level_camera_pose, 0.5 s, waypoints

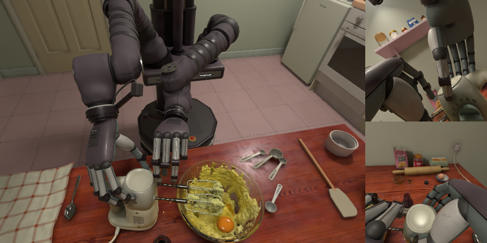R -89 422 243, 48 86 -15, -28 -1 -96, 63, tips 17 8 140, 22 83 140, 4 89 140, -12 85 136, -27 84 120. L -34 416 241, -4 58 -82, 8 82 57, 62, tips 21 43 127, 20 -44 137, 5 -24 86, -12 -48 134, -21 -30 56. Camera 586, 2 70 71, 100 -3 0
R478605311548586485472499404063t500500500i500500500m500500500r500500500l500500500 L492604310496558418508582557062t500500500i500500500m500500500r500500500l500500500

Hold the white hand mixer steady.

R478608310548587486472500404049t495552484i498468492m502480496r502490499 L492604309495557418509582557062i500500499
